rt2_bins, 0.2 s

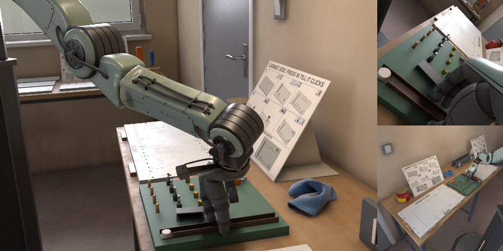R 630 61 20, 7 7 -99, -72 70 0, 34, tips 20 30 148, 30 82 150, 8 83 150, -13 48 80. Base. Camera 1021 -616 457, -54 79 -28, 83 55 -4

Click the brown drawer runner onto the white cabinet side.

0 128 128 128 128 128 128 188 128 130 128 128 125 128 128 125 128 128 128 128 128 128 128
